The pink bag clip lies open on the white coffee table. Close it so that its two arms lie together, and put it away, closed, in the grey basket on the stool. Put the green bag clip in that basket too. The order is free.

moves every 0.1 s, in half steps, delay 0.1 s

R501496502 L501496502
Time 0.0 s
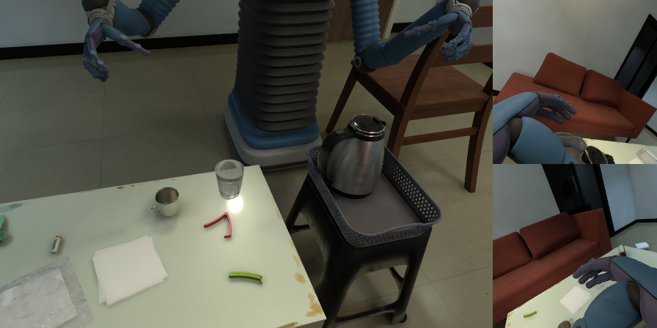C541 R427598457575545451446499416116t515473639i523611642m506611642r489611637e400627615 L620582467413534465466509594116t515527639i523389642m506389642r489389637e638651595

Ri499500500m500498500
Ri497500500m499475498r500488501
Ri495500500m499442479r499450491
Ri494500500m500433453r500428464
Ri495500500m501454450r502439437
Rm502482463r502472445
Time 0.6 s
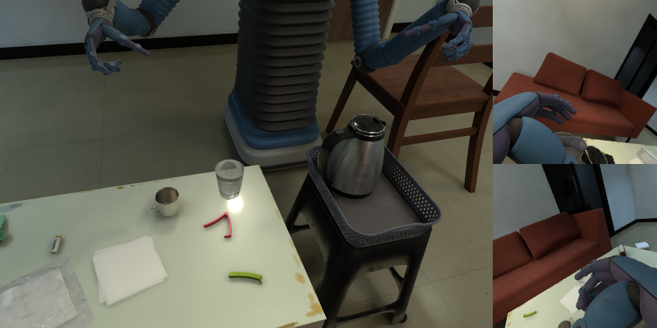C541 R427598457575545451446499416089t515473639i517611642m505543608r489546614e400627615 L620582467413534465466509594116t515527639i523389642m506389642r489389637e638651595

Rr502494471
Rm500499492r501500492
Rt500501500r500500498
R513504489t500504502i500496500r500500499
R529520469t500507503i500493500
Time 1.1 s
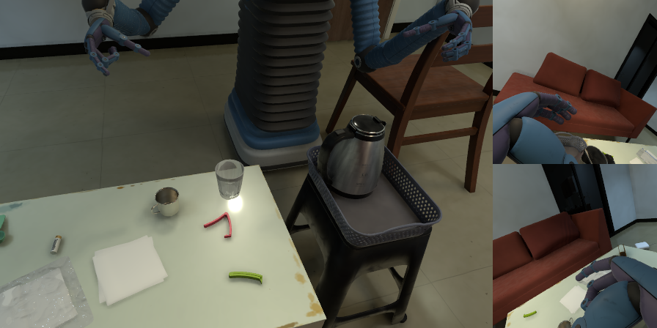C541 R427598457575545451446499416085t515473639i515611642m506535581r491532571e400627615 L620582467413534465466509594116t515527639i523389642m506389642r489389637e638651595

R542536449t500510502i500490500
R554546434t500510501i500490500 L503498501
R560550427t500508502i500489500
R561550425499498503500t500510500i500489500
R561550425500494506500t500511500i500489500
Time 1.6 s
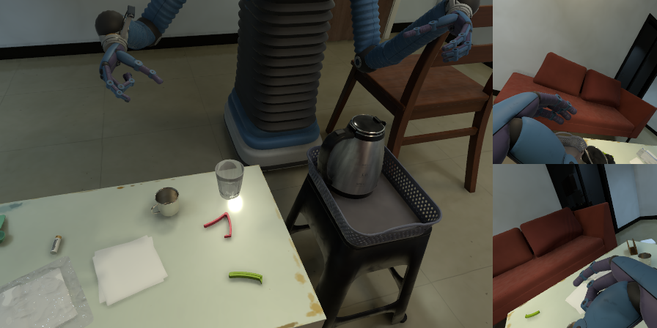C541 R440611441575545451446499416062t515487642i515595642m506534581r491531571e406633602 L620583466413534465466509594116t515527639i523389642m506389642r489389637e638651595

R561550425502490510500t500511500i500490500
R560548423502488512500i500490500
R560548423504486511500i500489500
R560548423505486513500t500505499i500489500
R560548423504486516500t500505500i500489500
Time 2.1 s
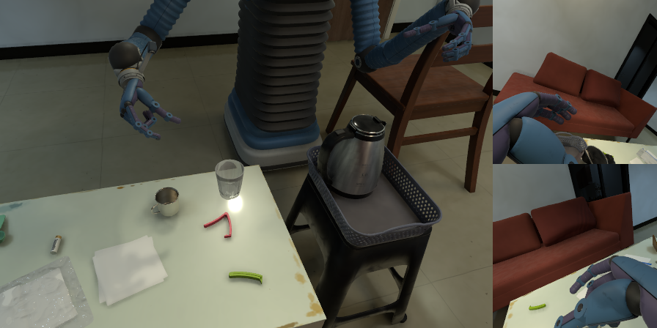C541 R456626420576553461456497410042t515499643i515577642m506534581r491531571e409633581 L620583467413534465466509594116t515527639i523389642m506389642r489389637e638651595

R562548422505486518500t500507501i500489500
R561546420505486519500t500510501i500495500
R561544420505486519500t500511501i500495500
R562544422508484521500t499512501
R564546422509484522500t499500500i500498500
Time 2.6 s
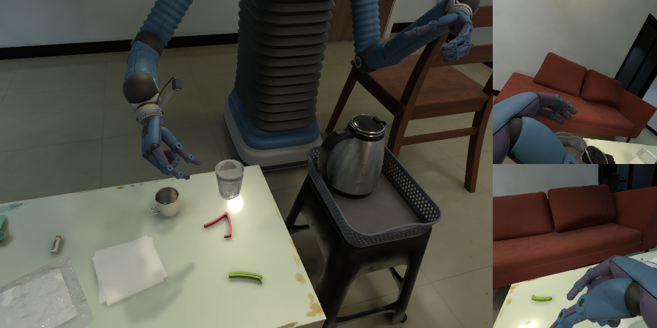C541 R473640399571566475469496405025t516510644i515565642m506535580r491531571e416629556 L620583466413534465466509594116t515527639i523389642m506389642r489389637e638651595

R563544420509486522500t499503501i500495499m501499498r500500498
R566544421509486522500t499501500i500499500m500499500r500500499
R566542421509486522500t499504500r500500501
R566542421509486522500r500500501
R566540421509488522500t499504500
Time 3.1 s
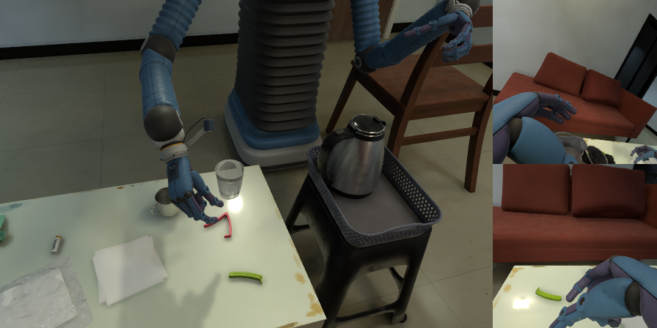C541 R489655378559580491484501401021t516513645i515563642m506535580r491531570e432622529 L620583466413534465466509594116t515527639i523389642m506389642r489389637e638651595

R561536425508490521500t499504500
R557532431507492519500t499504500
R549528443506494515500t499504500
R542522454502496510500t499502500i500498499
R527512470t499503500i500496499m501499497r500500497 L499496503
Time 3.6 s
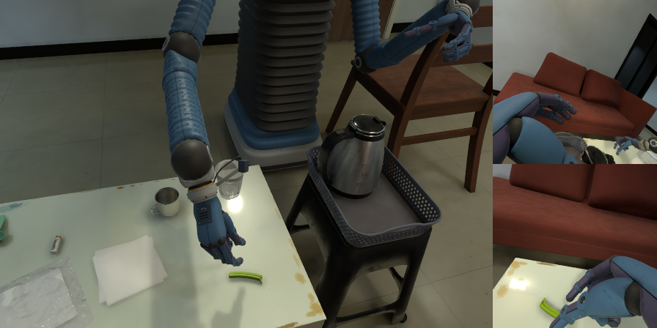C541 R503665360547588502492506400018t516516645i515563642m506536580r491531571e455610505 L620583466413534465466509594116t515527639i523389642m506389642r489389637e638651595

R512502487i500501500m501499500r500499500
R502496499i500499500r499500500
Rt499504500i500498499m500498498r500501498
Rt499500500i500501500m500498501r500501501
R501494502500500500500t499504500i500498499m500498499r501500500
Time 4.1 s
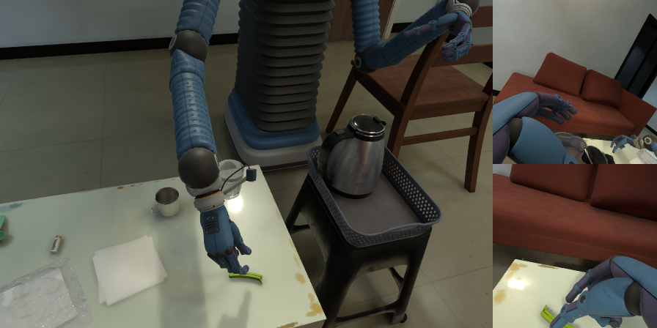C541 R505667357546589502493506400015t516518645i515560641m506536579r491532568e461607500 L620582467413534465466509594116t515527639i523389642m506389642r489389637e638651595

R501500502t498502500i499503501m500499501r500499502
R501524502m500499501 L501498504
R501548502500498500500r500500501
R501554504i500501500
R503546503
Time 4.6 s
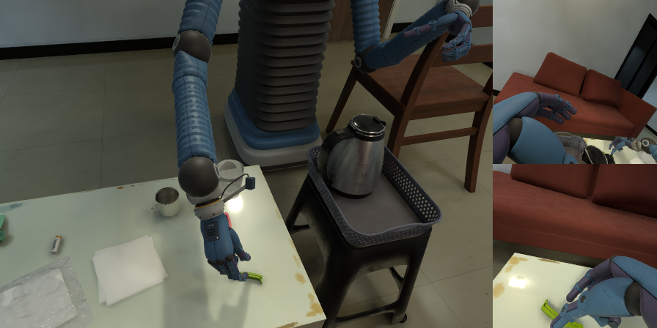C541 R505674357546589503494506400016t516518645i515563642m506536580r491531570e464606500 L620583467413534465466509594116t515527639i523389642m506389642r489389637e638651595

R501536504 L501496502
R501522502
R501508502
R501500504
Ri500501501
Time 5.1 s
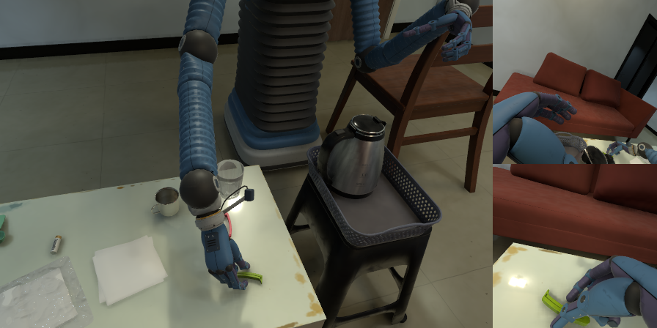C541 R505682357546589502494506400016t516518645i515563641m506536580r492531571e469605498 L620583467413534465466509594116t515527639i523389642m506389642r489389637e638651595

Ri500500501
Rt499504500i500497501
Ri500496501
Rt499504500i500496500
Rt499504500i500495500
Ri500495500
Rt498504499i499496500
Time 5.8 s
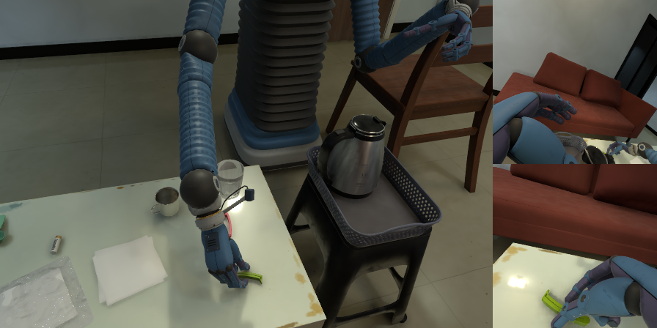C541 R505682357546589502494505400011t516521645i516558642m506536580r492531571e469606498 L620583467413534465466509594116t515527639i523389642m506389642r489389637e638651595

Ri499496500
Rt499504499i499497500
Rt499505500
Rt499505500
Rt499503500i500498499m500499500
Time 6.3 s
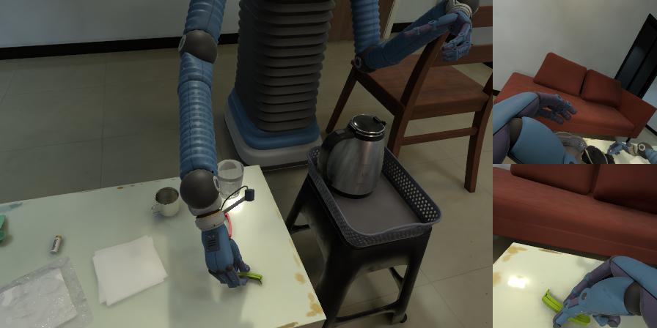C541 R505682357546589502494506400003t516525644i515552642m506536580r492531571e469606498 L620583467413534465466509594116t515527639i523389642m506389642r489389637e638651595

Rt499508500i501493497m500499497r500500497
Rt500513500i502488495m500500496r500500496
R501492504t499514500
R501472504m501500496r500500496
R501450504t499510499i501491496m501500496r500501496
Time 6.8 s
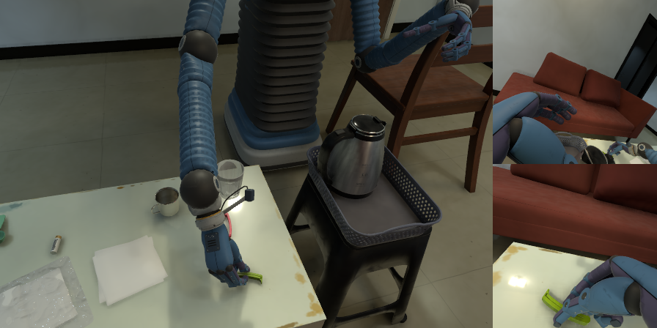C541 R505682357546589502494506400001t516527645i516550641m506536578r492531567e469606498 L620583467413534465466509594116t515527639i523389642m506389642r489389637e638651595

R501440502t499505499i500495498
R499448503t499503500i500496499r500501497
R499468503t499504500m500500496r500501497
hold
Rt498505500i500494498r499502499
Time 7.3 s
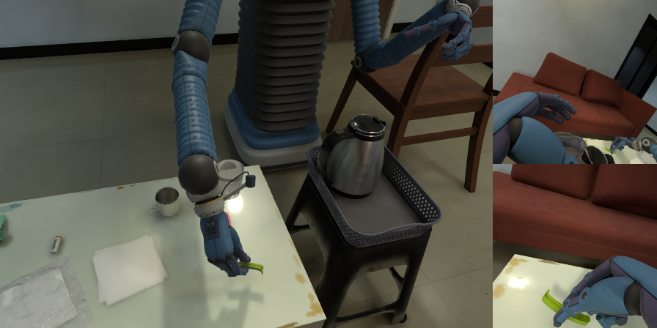C541 R505671357546589502494506400002t517527645i515551642m506536577r491533562e463607500 L620582467413534465466509594116t515527639i523389642m506389642r489389637e638651595

hold
Rt499506500m500500496r500501500
hold
R501492504
R501490504
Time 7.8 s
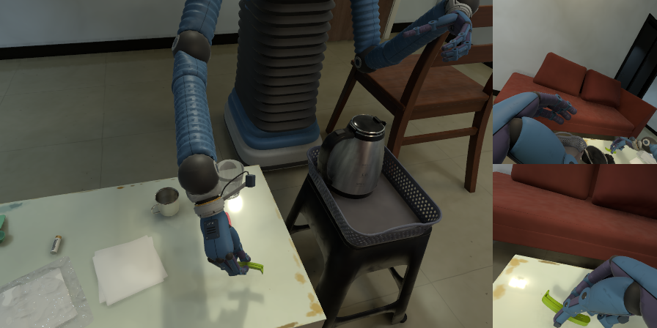C541 R505671357546589502494506400002t516527644i515551642m506537575r491535560e463607500 L620583467413534465466509594116t515527639i523389642m506389642r489389637e638651595

hold
hold
R504490505
R516470509500504500500
R532448516501510502500
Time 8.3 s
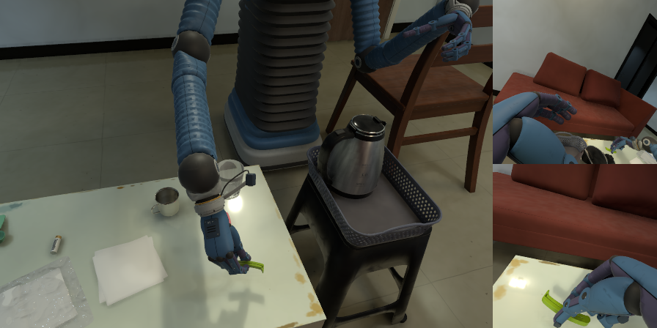C541 R506670357546589502494506400002t516527644i515551642m506537574r491535560e463607500 L620583467413534465466509594116t515527639i523389642m506389642r489389637e638651595

R549426522499520503500
R562418527497528503500t499507500m501500496e493522520
R572420530497534503500t499508500i502493497r500500499
R577426532499536503500t499510500i502491497r500501498
R582436535500536504500t499511500i502490496m500500496
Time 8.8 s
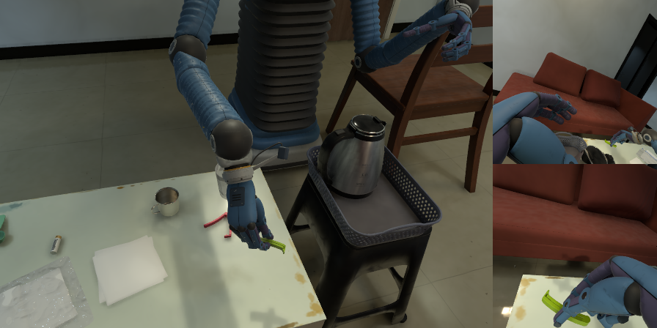C541 R519653362543590492473504404002t516527645i515551642m507537573r491535560e460613506 L620582467413534465466509594116t515527639i523389642m506389642r489389637e638651595

R587444535500536504500t499512499i501488495
R589454536500538504500t499513499i501487494r500500499
R592464537500538504500m500500496
R594472537500536506500e585504493
R594480537502536506500m500500496e589496491
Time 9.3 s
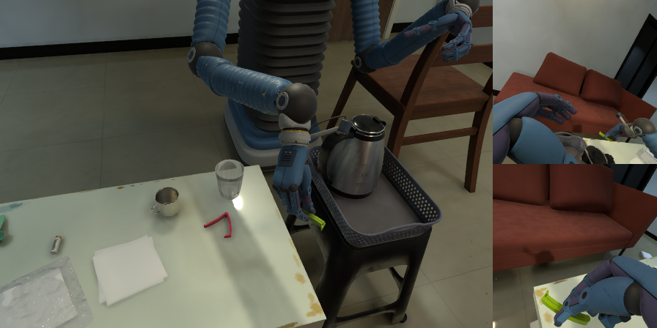C541 R541640370535591477442502419001t516528644i515551642m506537572r491536558e475618507 L620583467413534465466509594116t515527639i523389642m506389642r489389637e638651595

R594486537502538506500e598494492
R596490538502538506500e606488496
R596496538502538506500e610484496
R598496537502536506500e613476497
R601500538502536506500e617468497
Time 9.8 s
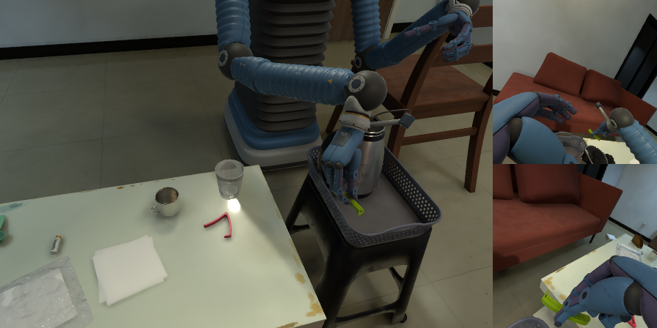C541 R562637378523592469420500440001t516528644i515551642m506538570r491536558e500617506 L620583467413534465466509594116t515527639i523389642m506389642r489389637e638651595

R603498539504538505500e618456495
R606498540504536505500t500511500i502489495m501500497e605438483
R604504541504534505500t500512500i502488495e593422475
R595520536503532503500t500513499i502487494e589414476
R586540533503528501500m500500497e590414484
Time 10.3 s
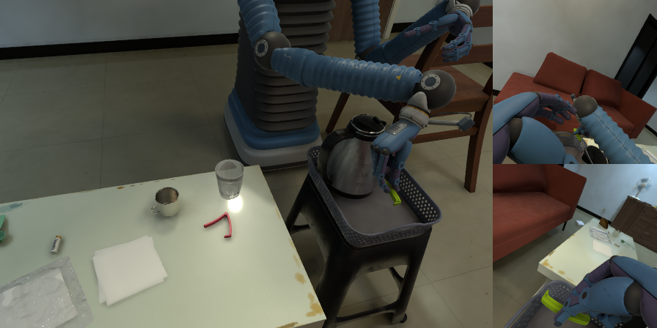C541 R592638389507593465404497473001t516528645i515551642m507538570r491536558e527605503 L621583467413534465466509594116t515527639i523389642m506389642r489389637e638651595

R564564527503516501500t499513499e574434493
R541576518502506499500e555452498
R520582512e544466502
R508572505e543470507
R504558505e547472510
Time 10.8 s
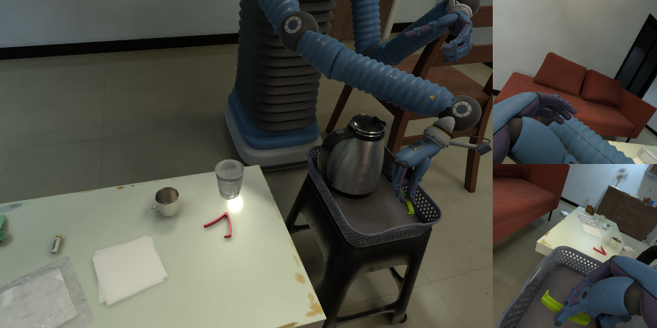C541 R607656395500594465401496487001t516528644i515551642m506538570r491536558e543590501 L621583467413534465466509594116t515527639i523389642m506389642r489389637e638651595

R501550504e553472516
R501536504e557468519
R500524506t499510500i501490496e555470521
R496510506t500503500i501497499m500500499e543476516
Rt500499500i500501500m500500499e528484511
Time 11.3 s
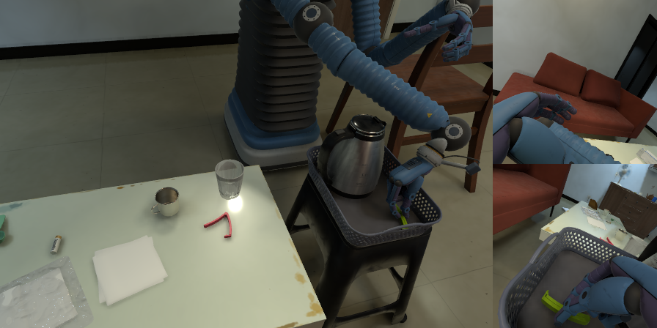C541 R609670395501594466401496486001t516528644i515551642m506538570r491536558e553584504 L621583467413534465466509594116t515527639i523389642m506389642r489389637e638651595

R495496504m500500499e520490507
Rt500499500i500500499m500500499e517494506
Rt499499500i500500499
R494494507t499496500i500502500
Rt498492500i500508500m500499502r500498504
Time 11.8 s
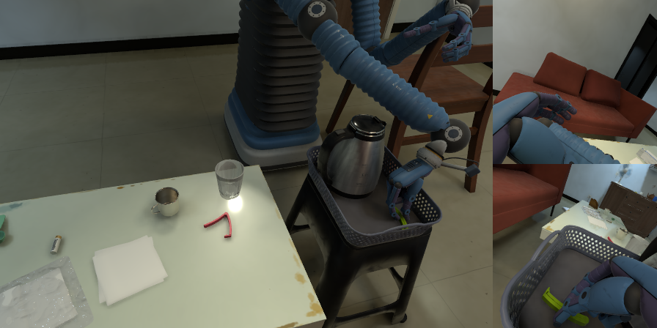C541 R609671394501594466401496486003t517527644i515553642m506538570r491536558e555583505 L621583467413534465466509594116t515527639i523389642m506389642r489389637e638652595

Rt498491500i500509500m500497504r500497507
Rt497491500i500506500m500499503r500496508
R496490506i500501500m501498506r500499507
R493464505t497496499m500499507r500499505 L498496501
R489434504m500498505r500500504e436500463
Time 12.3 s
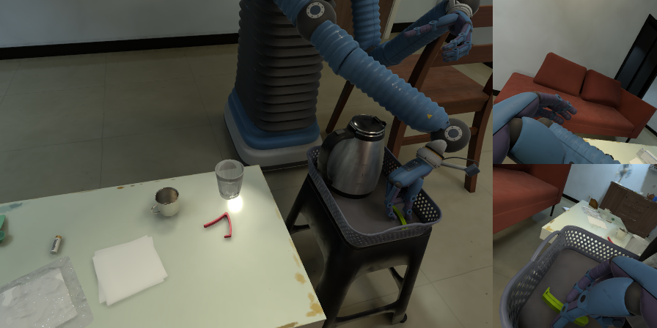C541 R609670394501594466401496486014t516519645i515562642m506535573r491532566e554584504 L621583467413534465466509594116t515527639i523389642m506389642r489389637e638652595

R484408502t499503500m500499504e428476447
R486392501t499499500i499505500m501500503e433450442
R468394502t499496500i499508500e426444441
R452402499503498501500t499492499i500511500e418452448
R439424498502486506500t498490499i500511500e409470458
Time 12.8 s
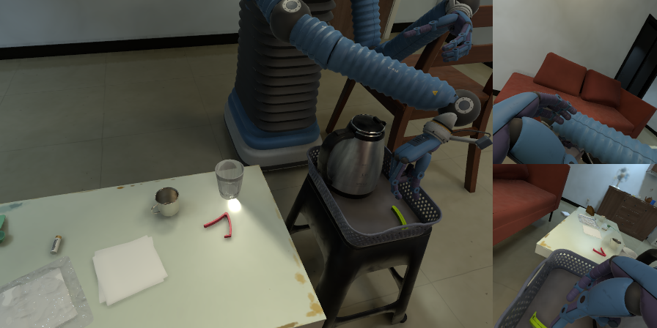C541 R605649395501594465401496486019t516516644i515565642m506534577r491531570e531578490 L621583467413534465466509594116t515527639i523389642m506389642r489389637e638652595

R433452498502474512500t498488498i500511500m500500503e406484468
R428472498501468514500t498487498i500511500e404490475
R431484499502466516500t499488498i500511500e409490482
R434492500502466516500t499488498i500511500e415490486
R435494499504466516500t499489499i500509500e418488487
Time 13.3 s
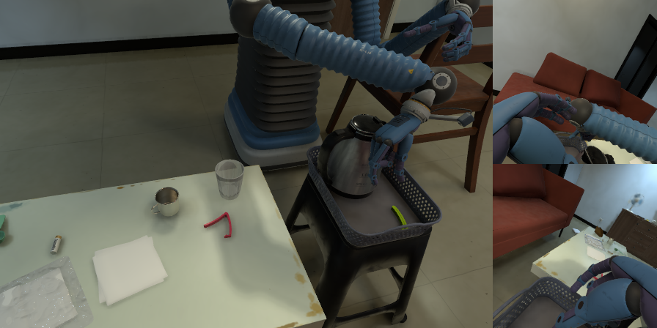C541 R590637395500594466406488468040t516502643i515581642m506534579r491531570e504572481 L620583467413534465466509594116t515527639i523389642m506389642r489389637e638651595

R435496499503466514500t500493499i500506500e419486491
R437496499503466514500
R440494500501466514500
R442498501503466514500
R442498499503466514500e426496503
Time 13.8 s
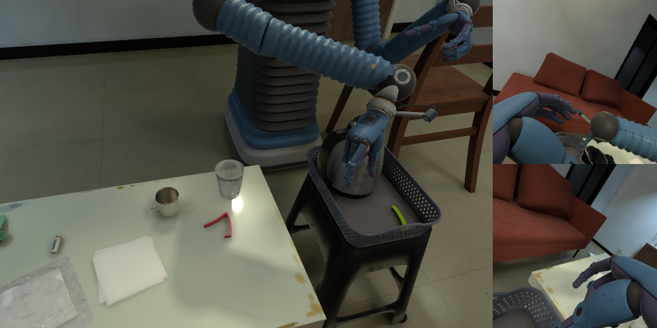C541 R571637395496594467426475437059t515490641i515593642m506534580r491531570e481568479 L620582467413534465466509594116t515527639i523389642m506389642r489389637e638651595

R444496498503464514500
R444496500503464514500
R446494499503466514500
R446494499503466514500e436476508
R446498499503466514500e437474509
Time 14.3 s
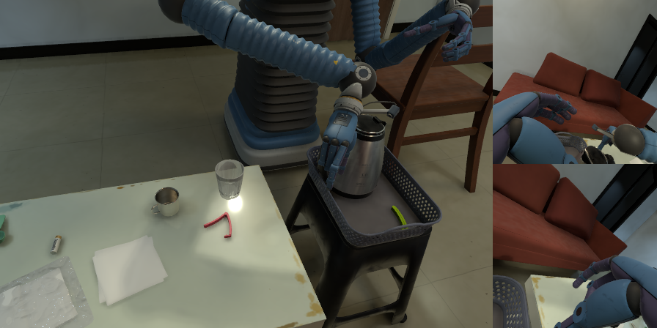C541 R556637394494595468454469417059t515490641i515593642m506534580r491531570e460564480 L620582467413534465466509594116t515527639i523389642m506389642r489389637e638651595

R446496499505466513500
R447496501505466513500
R446498499505464513500
R448500499505464513500e442476516
R448500499505466513500e446474517
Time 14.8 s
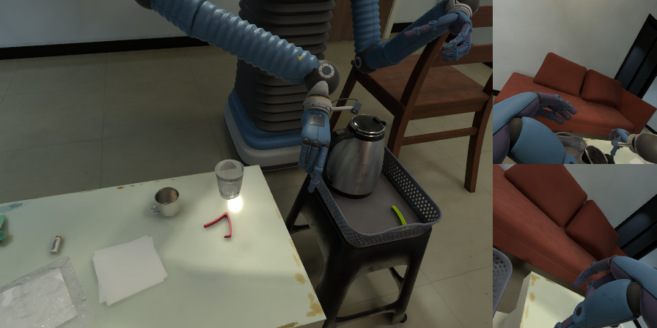C541 R542637394491595470487469406059t515490641i515593642m506534580r491531570e442557484 L620583467413534465466509594116t515527639i523389642m506389642r489389637e638651595

R449500501505466513500e449478518
R447504501507466512500e452480519
R449508501507464512500e452482521
R448510499506464510500e460480518
R449512501506466510500
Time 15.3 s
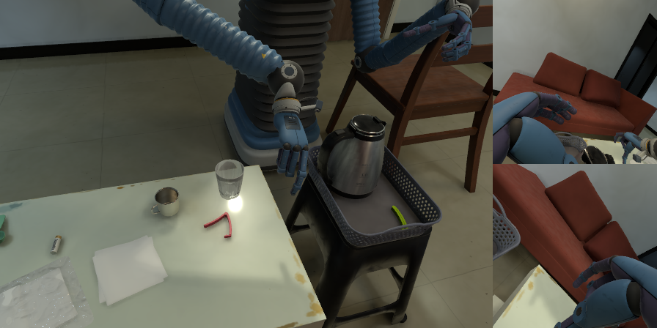C541 R528639394489595472522475406059t515490641i515593642m506534580r491531570e427550489 L620582467413534465466509594116t515527639i523389642m506389642r489389637e638651595

R450512498505466513500
R451516500507464512500
R451522500506464510500
R451522500506466510500e490470502
R451528502509466512500e500464496
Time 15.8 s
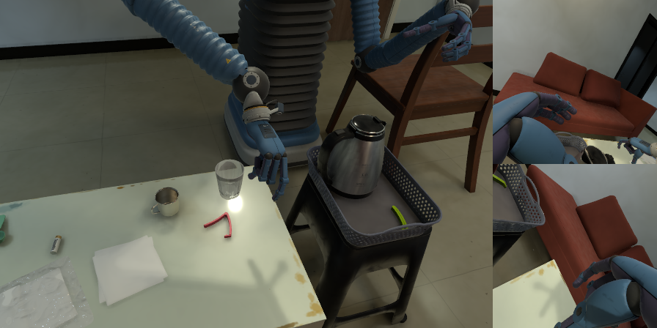C541 R514645393487595473554484417059t515490641i515593642m506534580r491531570e418544494 L620583467413534465466509594116t515527639i523389642m506389642r489389637e638651595

R455528500509466512500e508460493
R452532499509466512500e518460486
R455532500508466510500e529462480
R463530499505472509500e530470482
R472522500505478507500e533474481
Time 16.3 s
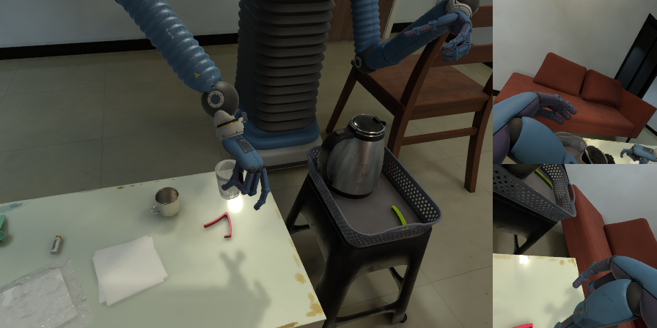C541 R501654394485596476578496438059t515490641i515593642m506534580r491531570e419534492 L620583467413534465466509594116t515527639i523389642m506389642r489389637e638651595

R478522504505482507500e535480480
R478518500505484507500e525498486
R477524501505482507500e497538503
R478530504505478507500
R472536505504480505500
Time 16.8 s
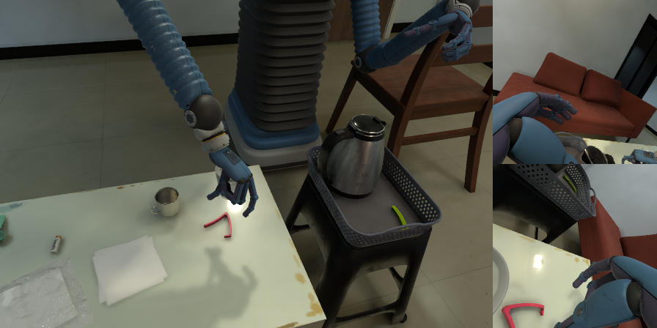C541 R495660393484596476587502451059t515490641i515593642m506534580r491531570e423532490 L620582467413534465466509594116t515527639i523389642m506389642r489389637e638651595

R469536503503486503500
R480524504501492502500
R493508503
R501496502
hold
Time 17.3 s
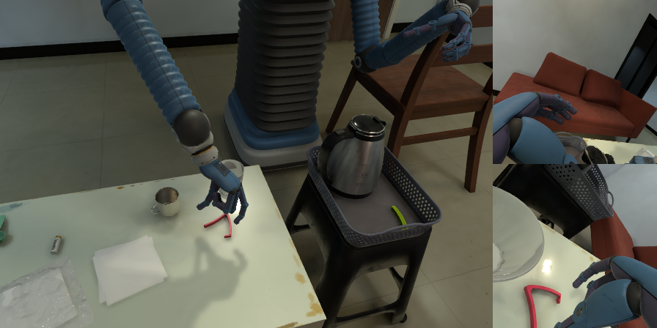C541 R488670393484596477593507463059t515490641i515593642m506534580r491531570e418546494 L620582467413534465466509594116t515527639i523389642m506389642r489389637e638651595

hold
R503512501499498496500
R504532500496496491500
R501544504496496491500
R499538503t500501500i500499500
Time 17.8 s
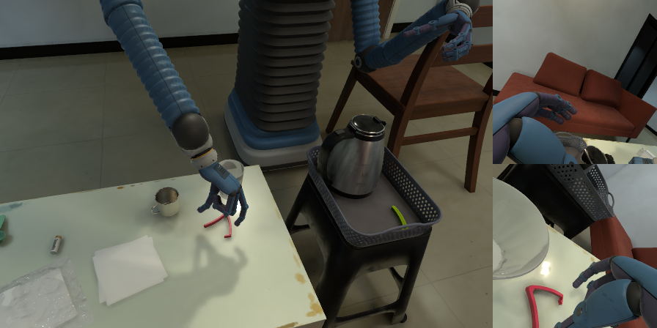C541 R489672393486596476593505464059t515490641i515593642m506534580r491531570e417551496 L620582467413534465466509594116t515527639i523389642m506389642r489389637e638651595

R501528502499498496500t500505500i500496500
R503522503t500508501i500492500e511532502
R501512502t500510502i500490500e512518498
R502498499498500501500t499510502i500489500e509512496
Rt499510501i500489500
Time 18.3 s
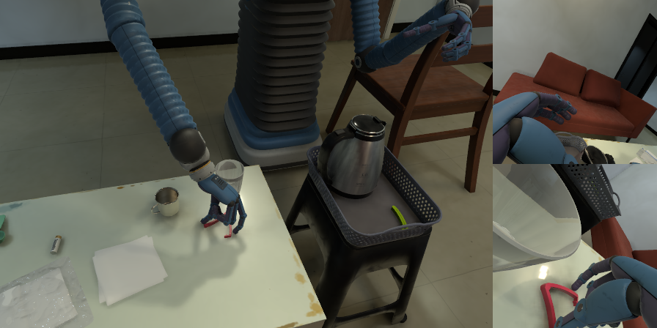C541 R489682393491596475594500466047t515497642i515585642m506534580r491531570e418560497 L620583467413534465466509594116t515527639i523389642m506389642r489389637e638651595

Rt500511501i500489500
Rt500512501i500489500
Rt499512501i500489500
R500496500t499512500i500489500
Rt499511500i500495500
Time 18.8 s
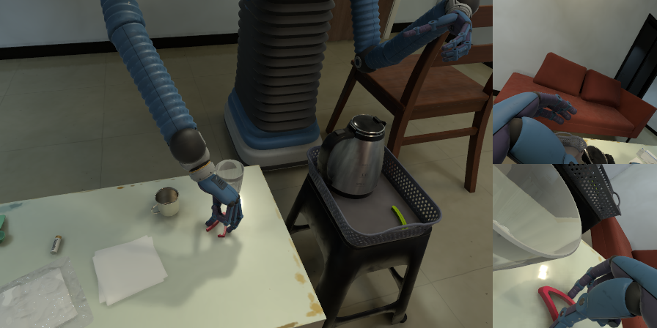C541 R489682393490596475594500466024t516512644i515567642m506536580r491531570e418560497 L620583467413534465466509594116t515527639i523389642m506389642r489389637e638651595

Rt499505500i500496500
Rt499505500
R502494499t499505500i501494498m500499500r500500499
Rt499513501i501488496m500499497r500500496
R502496499501500502500t500518500i502484494m500500496
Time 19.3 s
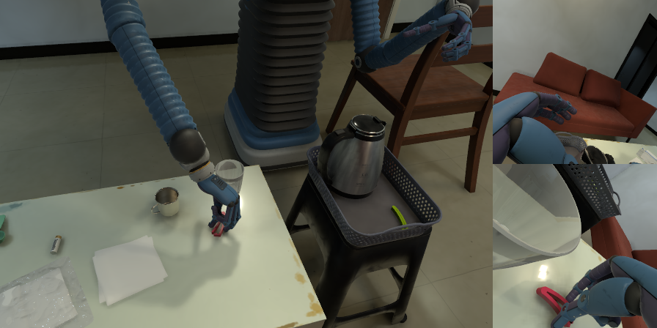C541 R489682392490596474594500466013t516520645i515560642m506536580r491531570e418560497 L620583467413534465466509594116t515527639i523389642m506389642r489389637e638651595

R501496502501502504500t499512500i500491497r500500496
R503496501502502506500t499507499i500496499m501500496r500501496
R502498499502502506500t499504500i500498500m501500496
R502498499502502506500t499501499i500500501r500501497
R501498502500502506500t499501500i500500501m500500496r500501497
